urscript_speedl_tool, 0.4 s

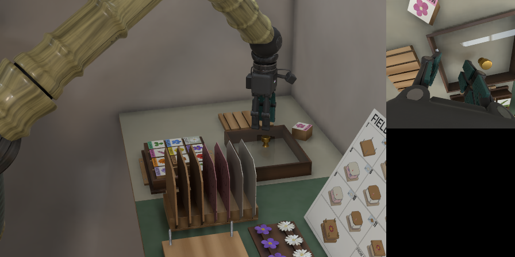R 171 749 1603, -1 100 -1, -34 -1 -94, 51. Base. Camera 832, -2 43 90, 100 4 0

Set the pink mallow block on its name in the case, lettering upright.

speedl(in_tool([0.174, -0.157, 0.006, -0.01, 0.00, 0.46]), a=5)
rq_move(140)
set_base([0.000, 0.000, 0.000])
